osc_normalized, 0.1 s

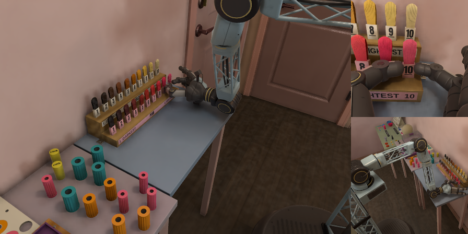R 778 -332 860, 93 -36 -6, -36 -93 2, 15, tips 0 -21 158, 30 99 175, 0 17 160, -30 102 174. Camera 582 703 1464, 13 -79 -60, -98 -19 5

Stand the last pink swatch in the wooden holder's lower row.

[0.000, 0.000, 0.000, 0.000, 0.000, 0.000, 0.80, 0.000, -0.013, 0.000, 0.000, 0.000, 0.000, 0.000, 0.013, 0.000, 0.000, 0.000, 0.000]
